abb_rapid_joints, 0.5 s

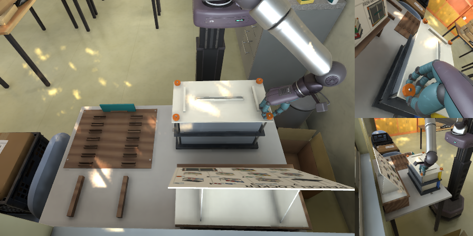R joints -6 76 47 74 110 -92 -15, 521 182 252, -1 -1 -100, -13 -99 1, 12, tips 14 32 123, 28 63 126, 5 54 122, -10 43 56, -22 42 51. Torso joints 924. Base. Camera 999 -123 917, -57 -6 -82, -3 100 -6
MoveAbsJ [-6.0,76.3,47.4,73.5,109.7,-92.0,-15.2], vmax, fine, tool0;
g_MoveTo 12.1;
Set_thumb [13.9,31.7,123.3];
Set_index [28.1,63.3,125.8];
Set_middle [4.7,54.3,122.5];
Set_ring [-10.2,42.7,56.1];
Set_little [-22.0,42.2,50.6];
Set_torso [924.3];
Set_base [0.0,0.0,0.0];

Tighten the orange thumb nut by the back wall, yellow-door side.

MoveAbsJ [-6.0,76.3,47.4,73.4,109.6,-92.1,-15.4], vmax, fine, tool0;
g_MoveTo 0.0;
Set_thumb [30.1,65.2,107.0];
Set_index [19.5,37.2,113.9];
Set_middle [5.7,49.3,120.5];
Set_ring [-10.3,42.9,56.1];
Set_little [-21.6,42.2,50.5];
Set_base [0.0,-0.2,0.0];
